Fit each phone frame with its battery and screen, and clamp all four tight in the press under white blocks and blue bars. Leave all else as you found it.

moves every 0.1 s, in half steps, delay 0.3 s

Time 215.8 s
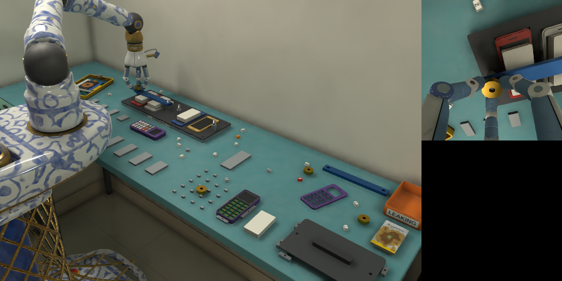C531 R426668627500600499506499400023t500481646i517510646m483509646e375571574

R500498500500500500500t500499500i501500500m499500500
R499498498500472500500t500499500i501501500m499500500
R499498498500436500500t500498500i501501500m499500500
R502498499501408502500t500498500i501501500m499501500
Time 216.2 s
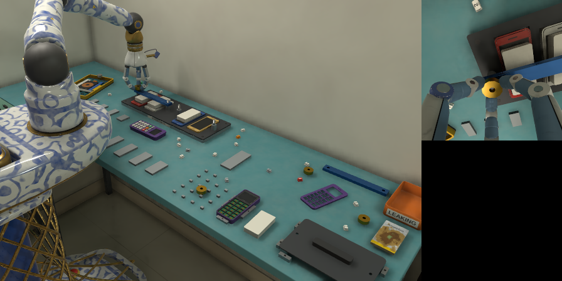C531 R426667627500600499504499400025t500480646i518511646m482510647e375571574

R500500500501390502500t500497499i503501499m497502499
R500500500500382500500m498502499e518480496
R499498498500380500500t500498500i502501500m498502500
R500498500498380501500
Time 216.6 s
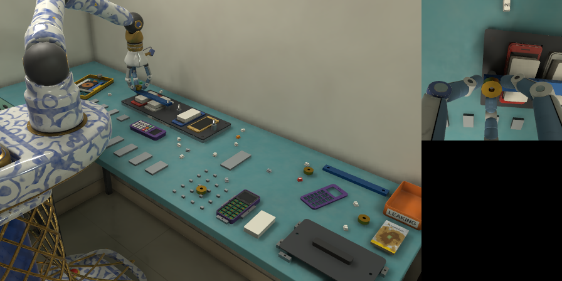C531 R426667626500600500552500415030t500477646i519512646m480510647e377569573

R502498499499380503500t500499501i501500501e527480496
R500500500501382502500t500499501
R499500498501382502500
R499500498500380500500
